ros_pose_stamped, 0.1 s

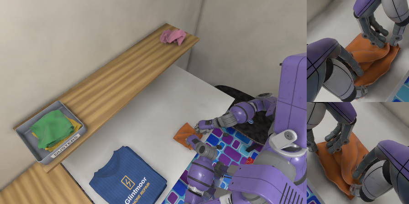R 337 -77 822, -3 7 -100, 92 40 0, 10, tips 15 37 123, 21 63 124, 4 62 125, -13 59 121. L 334 22 819, -4 -6 -100, -91 42 1, 19, tips 15 -30 124, 21 -65 125, 4 -65 125, -13 -64 122. Base. Camera 305 451 1826, 36 -42 -83, -76 -65 0
right_pose: {position: {x: 0.3375, y: -0.0771, z: 0.8222}, orientation: {x: -0.548, y: -0.835, z: -0.022, w: 0.033}}
right_gripper: {position: 0.0104}
right_thumb: {thumb_x: 0.0153, thumb_y: 0.0370, thumb_z: 0.1229}
right_index: {index_x: 0.0209, index_y: 0.0628, index_z: 0.1245}
right_middle: {middle_x: 0.0042, middle_y: 0.0620, middle_z: 0.1249}
right_ring: {ring_x: -0.0127, ring_y: 0.0593, ring_z: 0.1213}
left_pose: {position: {x: 0.3335, y: 0.0216, z: 0.8191}, orientation: {x: 0.537, y: -0.843, z: 0.017, w: 0.032}}
left_gripper: {position: 0.0192}
left_thumb: {thumb_x: 0.0148, thumb_y: -0.0305, thumb_z: 0.1239}
left_index: {index_x: 0.0211, index_y: -0.0648, index_z: 0.1252}
left_middle: {middle_x: 0.0038, middle_y: -0.0645, middle_z: 0.1255}
left_ring: {ring_x: -0.0127, ring_y: -0.0642, ring_z: 0.1219}
base: {forward: 0.0000, left: 0.0000, turn_left: 0.000}

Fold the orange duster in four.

right_pose: {position: {x: 0.3393, y: -0.0802, z: 0.8342}, orientation: {x: -0.548, y: -0.835, z: -0.021, w: 0.033}}
right_gripper: {position: 0.0197}
right_thumb: {thumb_x: 0.0155, thumb_y: 0.0294, thumb_z: 0.1248}
right_index: {index_x: 0.0209, index_y: 0.0646, index_z: 0.1254}
right_middle: {middle_x: 0.0042, middle_y: 0.0639, middle_z: 0.1257}
right_ring: {ring_x: -0.0127, ring_y: 0.0648, ring_z: 0.1213}
left_pose: {position: {x: 0.3347, y: 0.0245, z: 0.8311}, orientation: {x: 0.536, y: -0.843, z: 0.017, w: 0.032}}
left_gripper: {position: 0.0218}
left_thumb: {thumb_x: 0.0146, thumb_y: -0.0281, thumb_z: 0.1242}
left_index: {index_x: 0.0210, index_y: -0.0652, index_z: 0.1252}
left_middle: {middle_x: 0.0038, middle_y: -0.0651, middle_z: 0.1255}
left_ring: {ring_x: -0.0127, ring_y: -0.0658, ring_z: 0.1219}
base: {forward: 0.0001, left: -0.0001, turn_left: 0.000}
